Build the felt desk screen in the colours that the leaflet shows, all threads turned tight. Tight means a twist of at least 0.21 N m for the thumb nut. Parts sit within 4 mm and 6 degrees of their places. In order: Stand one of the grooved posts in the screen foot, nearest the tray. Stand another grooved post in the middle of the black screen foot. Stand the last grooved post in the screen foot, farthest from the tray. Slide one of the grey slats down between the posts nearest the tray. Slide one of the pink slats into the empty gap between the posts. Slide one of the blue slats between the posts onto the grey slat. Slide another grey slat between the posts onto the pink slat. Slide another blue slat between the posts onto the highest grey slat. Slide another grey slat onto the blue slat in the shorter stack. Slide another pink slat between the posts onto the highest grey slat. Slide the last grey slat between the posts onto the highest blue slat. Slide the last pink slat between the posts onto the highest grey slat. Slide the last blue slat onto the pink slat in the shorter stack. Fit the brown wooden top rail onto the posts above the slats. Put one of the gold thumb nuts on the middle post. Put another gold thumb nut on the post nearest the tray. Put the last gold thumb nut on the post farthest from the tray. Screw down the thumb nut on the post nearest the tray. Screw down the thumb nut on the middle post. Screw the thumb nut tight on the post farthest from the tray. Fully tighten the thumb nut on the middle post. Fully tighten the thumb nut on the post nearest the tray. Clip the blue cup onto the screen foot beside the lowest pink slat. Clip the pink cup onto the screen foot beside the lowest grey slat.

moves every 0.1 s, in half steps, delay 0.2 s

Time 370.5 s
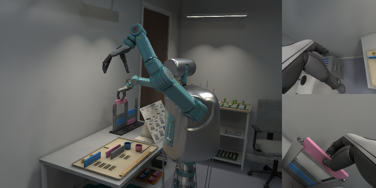C511 R460619794490599504409489541003t517540622i522559624m504558623e558582769 L471533573500600500599500515097t515512623i521394624m504394625e527538540

hold
R501504501
hold
hold
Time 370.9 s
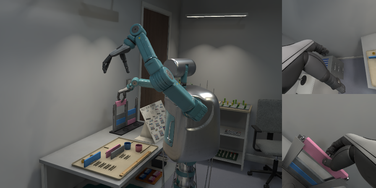C511 R461622794489599502410489541003t517540622i522559624m504558623e559582769 L471533572500600500599500515097t515512623i521394624m504394625e527538540

R500514500
R499528499
R500548500
R500560500
R500558500
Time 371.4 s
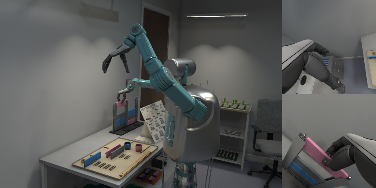C511 R460626794489599502410489541003t517540622i522559624m504558623e559582769 L471533573500600500599500515097t515512623i521394624m504394625e527538540

R500546500
R500534500
R500526500
R500514500
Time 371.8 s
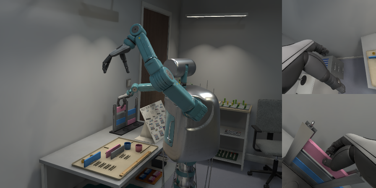C511 R461637794489599502410489541003t517540622i522559624m504558623e558582769 L471533573500600500599500515097t515512623i521394624m504394625e527538540

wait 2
Rt501511496i500494498m500495498
Rt500504498i500498499m500498499
Rt500499500i500501500m500501500
Rt500499500i500501500
Rt500498500i500502500m500502500
Rt500498500i500502500m500502500
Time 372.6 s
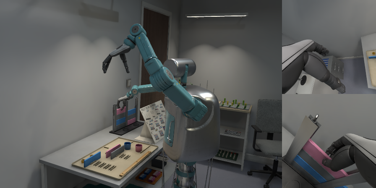C511 R461640794489599502410489541007t517538623i522561624m504560623e558582769 L471533573500600500599500515097t515512623i521394624m504394625e527538540

Rt499492500i500506500m500507500
Rt499489501i500507500m500508501
Ri499505501m500507502
Rt499493502i499503501
R500498500t499496501
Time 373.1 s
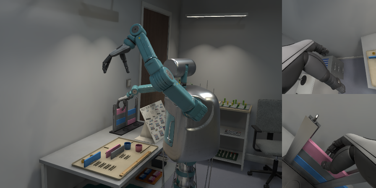C511 R461640794489599502410489541025t516528623i521568625m503568624e558582769 L471533573500600500599500515097t515512623i521394624m504394625e527538540

R500488500m501501500
R500474500
R500452500
R500430500e504506501
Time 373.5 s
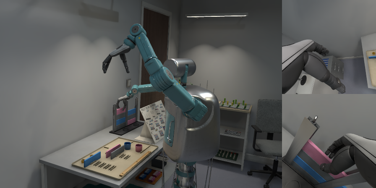C511 R461637794489599502410489541029t515525624i521569625m504569625e558582769 L471533573500600500599500515097t515512623i521394624m504394625e527538540

R500412500
R500404500
R500408500
R499420499
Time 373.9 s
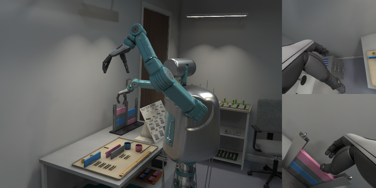C511 R461620794489599502410489541029t515525624i521569625m504569625e559582769 L471533573500600500599500515097t515512623i521394624m504394625e527538540

R499442499
R500464500
R500482500
hold
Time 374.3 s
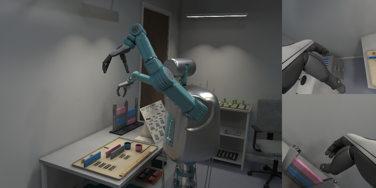C511 R461607794489599501410489541029t515525624i521569625m504569625e556581769 L471533572500600500599500515097t515512623i521394624m504394625e527538540

hold
hold
B498497495
B492488481
R502502504 B484476464
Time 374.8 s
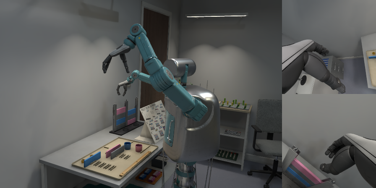C511 R461606795489599502410489542029t515525624i521569625m504569625e557581770 L470533573500600500599500515097t515512623i521394624m504394625e527538541

B478467450
B475464445
B477466449
B483474462
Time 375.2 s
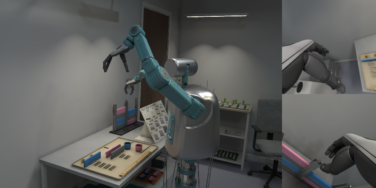C511 R492607825490599503416490554029t515525624i521569625m504569625e582581786 L470533604500600500600500501097t515512623i521394624m504394625e521538563

B491487480
hold
hold
hold
